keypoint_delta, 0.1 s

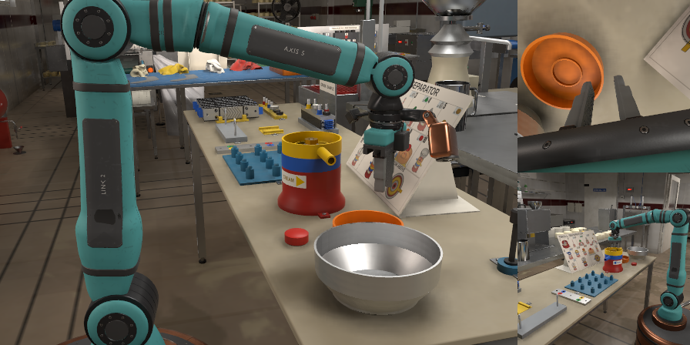R 249 350 1018, 0 100 0, 58 0 81, 28. Camera 445, -1 30 95, 100 3 0

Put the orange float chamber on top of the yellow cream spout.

R498525498501500501501500501
